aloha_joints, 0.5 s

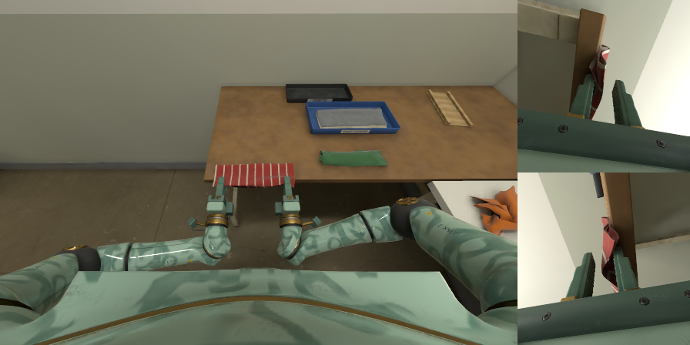R joints 49 23 -116 98 -10 -124 69, 428 -96 17, 100 0 -1, -1 -3 -100, 25. L joints 26 32 -86 101 -42 -95 47, 427 127 16, 100 1 -2, 2 0 100, 25. Torso joints 324. Base. Head 0 58. Camera 140 0 546, 53 0 -85, 0 -100 0
[0.450, 0.562, -1.493, 1.763, -0.731, -1.654, 0.820, 0.23, 0.850, 0.407, -2.017, 1.715, -0.171, -2.160, 1.200, 0.23, 0.324, 0.000, 0.000, 0.000, 0.002, 1.012]

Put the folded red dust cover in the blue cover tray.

[0.448, 0.541, -1.493, 1.698, -0.750, -1.636, 0.854, 0.03, 0.833, 0.389, -2.019, 1.651, -0.188, -2.133, 1.229, 0.04, 0.324, 0.000, 0.000, 0.000, 0.003, 1.012]
